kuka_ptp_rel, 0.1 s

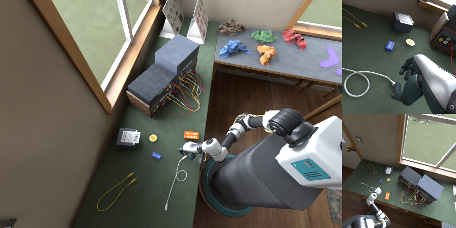R joints -19 22 124 -13 -78 86, 351 -372 59, 30 12 -95, 38 -92 0, 12, tips 17 28 106, 18 66 107, 7 44 74, -10 40 66, -21 39 59. Torso joints 345. Base. Camera 591 -250 1054, -31 -37 -88, -81 59 3

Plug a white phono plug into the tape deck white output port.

PTP_REL {A1 2.81, A2 -0.13, A3 -1.35, A4 1.89, A5 1.16, A6 -2.24}
GRIP(11.4)
